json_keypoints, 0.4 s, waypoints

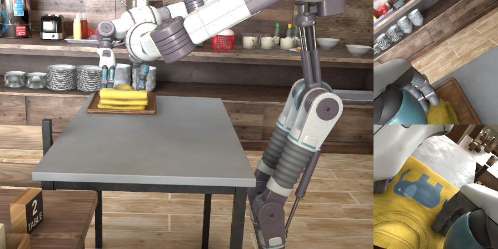R 688 -330 58, 0 0 -100, -5 100 0, 44, tips 22 29 152, 30 93 154, 6 95 154. L 549 -335 58, 0 1 -100, -4 100 1, 55, tips 21 -21 153, 30 -96 154, 6 -96 154. Base. Camera 474 1657 487, -6 -96 -28, -100 5 5
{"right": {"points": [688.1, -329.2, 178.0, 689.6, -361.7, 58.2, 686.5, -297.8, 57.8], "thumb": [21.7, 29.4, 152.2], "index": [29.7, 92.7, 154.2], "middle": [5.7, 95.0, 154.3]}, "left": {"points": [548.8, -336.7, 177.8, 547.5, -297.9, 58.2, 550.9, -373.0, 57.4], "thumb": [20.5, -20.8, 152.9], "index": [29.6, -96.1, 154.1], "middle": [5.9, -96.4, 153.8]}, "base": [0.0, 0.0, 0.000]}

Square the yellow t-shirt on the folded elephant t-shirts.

{"right": {"points": [688.6, -329.8, 176.5, 689.3, -352.6, 56.5, 687.1, -306.9, 56.5], "thumb": [22.4, 38.4, 151.7], "index": [29.7, 84.7, 154.2], "middle": [5.7, 87.2, 153.8]}, "left": {"points": [549.1, -336.6, 176.2, 548.0, -307.8, 56.6, 550.5, -362.6, 55.9], "thumb": [21.8, -37.1, 150.8], "index": [29.6, -87.8, 153.1], "middle": [5.9, -92.4, 153.2]}, "base": [-0.8, 0.1, 0.000]}
